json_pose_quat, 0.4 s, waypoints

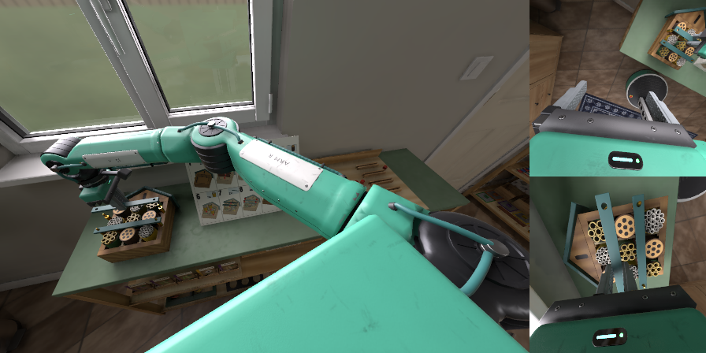R 628 222 164, -1 -1 -100, -96 28 1, 17. L 492 507 442, 0 0 -100, 0 -100 0, 110. Base. Head -28 48. Camera 125 -33 655, 59 -32 -74, -48 -88 0
{"right": {"position": [0.628, 0.222, 0.164], "rotation": [0.004, 0.602, -0.798, 0.000], "gripper": 0.017}, "left": {"position": [0.492, 0.507, 0.442], "rotation": [0.001, 1.000, 0.000, -0.001], "gripper": 0.110}, "base": [0.000, 0.000, 0.000], "head": [-0.497, 0.835]}

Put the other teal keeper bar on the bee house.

{"right": {"position": [0.630, 0.223, 0.145], "rotation": [0.001, 0.603, -0.798, 0.001], "gripper": 0.000}, "left": {"position": [0.491, 0.507, 0.442]}, "base": [0.000, 0.000, 0.001]}
